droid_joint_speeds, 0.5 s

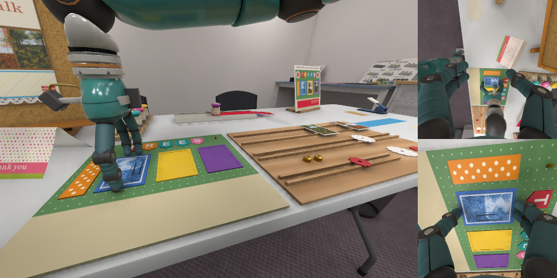R joints 113 27 -82 93 87 -82 91, 439 75 782, 0 0 -100, 100 0 0, 93, tips 0 -56 146, 12 54 147, -12 54 147. L joints 154 97 -99 118 -60 100 52, 399 294 1045, 1 0 -100, 100 0 1, 67, tips 0 43 146, 12 -41 146, -12 -41 146. Torso joints 373. Base. Head -14 24. Camera 183 -23 930, 89 -23 -41, -25 -97 0

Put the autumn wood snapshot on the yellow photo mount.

[0.04, 0.04, 0.05, 0.04, 0.05, -0.05, 0.00, 0.18, 0.000, -0.007, 0.000, 0.000, 0.008, 0.001, 0.000, 0.007, 0.001, 0.00, 0.00, 0.00, 0.00, 0.00, 0.00, 0.00, 0.46, 0.000, 0.000, 0.000, 0.000, 0.000, 0.000, 0.000, 0.000, 0.000, 0.000, 0.000, 0.000, 0.000, 0.00, 0.00]
